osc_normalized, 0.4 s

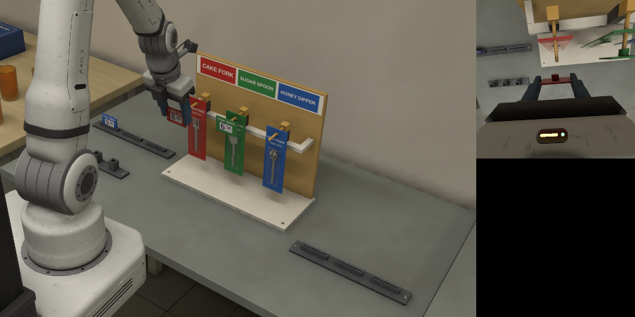R 492 44 220, 28 -2 -96, -9 -100 -1, 57. Camera -557 -663 933, 74 38 -55, 48 -87 5

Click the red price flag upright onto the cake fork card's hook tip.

[0.058, -0.029, 0.010, 0.000, 0.000, 0.000, 0.14]
